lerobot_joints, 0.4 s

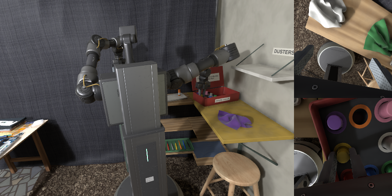R joints 30 115 -47 120 -60 9 110, 281 -610 67, 14 0 -99, -3 -100 0, 25. L joints 134 -8 -123 64 -77 56 156, 554 24 294, 0 0 -100, 0 -100 0, 110. Torso joints 596. Base. Camera -802 112 548, 91 -20 -36, -25 -97 -8
{"right_j1.pos": 30.1, "right_j2.pos": 114.6, "right_j3.pos": -46.8, "right_j4.pos": 120.2, "right_j5.pos": -59.7, "right_j6.pos": 8.7, "right_j7.pos": 109.8, "right_grip.pos": 23, "left_j1.pos": 134.4, "left_j2.pos": -8.2, "left_j3.pos": -122.7, "left_j4.pos": 64.3, "left_j5.pos": -77.1, "left_j6.pos": 55.9, "left_j7.pos": 155.7, "left_grip.pos": 100, "t1.pos": 596.3, "forward.pos": 0.0, "left.pos": 0.0, "turn_left.pos": 0.0}

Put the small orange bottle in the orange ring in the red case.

{"right_j1.pos": 30.1, "right_j2.pos": 115.9, "right_j3.pos": -44.5, "right_j4.pos": 120.4, "right_j5.pos": -61.1, "right_j6.pos": 10.8, "right_j7.pos": 110.0, "right_grip.pos": 23, "left_j1.pos": 134.4, "left_j2.pos": -8.1, "left_j3.pos": -122.6, "left_j4.pos": 64.4, "left_j5.pos": -77.1, "left_j6.pos": 55.8, "left_j7.pos": 155.7, "left_grip.pos": 100, "t1.pos": 596.3, "forward.pos": 0.0, "left.pos": 0.2, "turn_left.pos": 0.0}
